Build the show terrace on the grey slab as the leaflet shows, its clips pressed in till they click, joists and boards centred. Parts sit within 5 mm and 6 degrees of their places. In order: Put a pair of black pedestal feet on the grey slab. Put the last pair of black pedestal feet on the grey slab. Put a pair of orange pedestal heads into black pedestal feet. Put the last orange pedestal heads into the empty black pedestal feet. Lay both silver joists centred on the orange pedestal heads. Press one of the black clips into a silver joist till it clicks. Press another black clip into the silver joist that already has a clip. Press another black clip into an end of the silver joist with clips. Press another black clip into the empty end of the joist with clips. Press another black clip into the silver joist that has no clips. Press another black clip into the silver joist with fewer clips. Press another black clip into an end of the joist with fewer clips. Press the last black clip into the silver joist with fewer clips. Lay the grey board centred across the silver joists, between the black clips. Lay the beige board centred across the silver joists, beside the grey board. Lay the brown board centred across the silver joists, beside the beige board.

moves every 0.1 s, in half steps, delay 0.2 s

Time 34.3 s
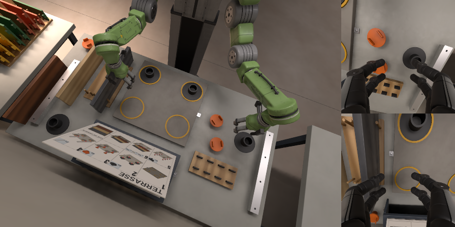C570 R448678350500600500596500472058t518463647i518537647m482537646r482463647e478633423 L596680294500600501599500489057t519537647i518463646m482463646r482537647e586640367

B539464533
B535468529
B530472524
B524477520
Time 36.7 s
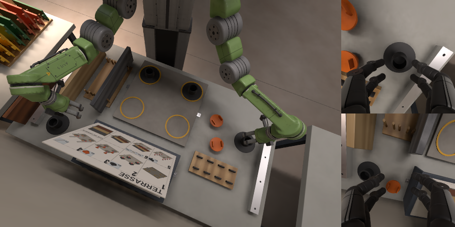C570 R389678312501600501599500488058t518463647i518537647m482537646r482463647e430629375 L616699286500600501600500506057t519537647i518463646m482463646r482537647e576642351

R402520496
R408532496
R418546495498498502500 L500500502
R436560497
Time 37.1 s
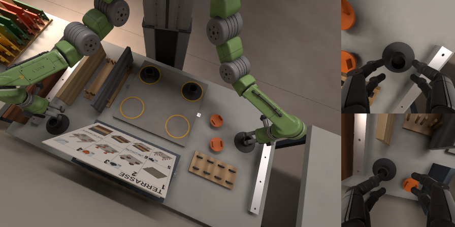C570 R368683310501600501599499488058t518463647i518537647m482537646r482463647e418627368 L616699286500600500600500506057t519537647i518463646m482463646r482537647e576642351

R454570499
R476560498
R492544500
R500524502
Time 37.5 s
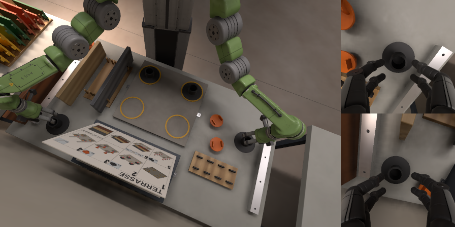C570 R357696310501600501599499489058t518463647i518537647m482537646r482463647e410628365 L616699286500600500600500506057t519537647i518463646m482463646r482537647e576642351

R502508502
R502502502
hold
hold
